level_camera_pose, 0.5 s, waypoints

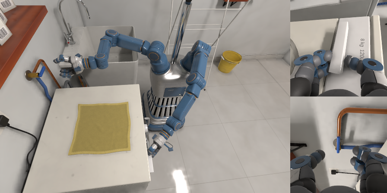R -436 567 616, -96 -1 -29, 0 100 -2, 58, tips 0 -41 116, 15 39 117, -15 39 117. L 67 856 245, -63 28 -72, -16 -96 -23, 22, tips 0 23 108, 15 -22 110, -15 -21 110. Camera 1615, 4 80 60, 100 -4 0
R391642404404499471500600498058t500500500i500500500m500500500 L517714311437528428484404477022t500500500i500500500m500500500

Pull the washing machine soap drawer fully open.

R404642408404499471500600498060t500499500i500501500m500501500 L517714311437528428484404477016t500498500m500510501
